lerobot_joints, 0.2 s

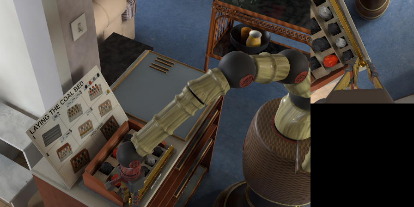R joints -41 37 25 66 0 51 168, 566 470 85, 1 0 -100, -80 60 -1, 24. Torso joints 219. Base. Camera 297 1135 1369, 18 -65 -73, -96 -28 1
{"j1.pos": -41.3, "j2.pos": 37.0, "j3.pos": 24.6, "j4.pos": 66.2, "j5.pos": -0.3, "j6.pos": 51.5, "j7.pos": 168.0, "grip.pos": 18, "t1.pos": 219.1, "forward.pos": 0.0, "left.pos": 0.0, "turn_left.pos": 0.0}

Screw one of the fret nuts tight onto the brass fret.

{"j1.pos": -41.3, "j2.pos": 37.1, "j3.pos": 24.5, "j4.pos": 66.1, "j5.pos": -0.3, "j6.pos": 51.7, "j7.pos": 167.5, "grip.pos": 29, "t1.pos": 219.2, "forward.pos": 0.1, "left.pos": 0.0, "turn_left.pos": 0.0}
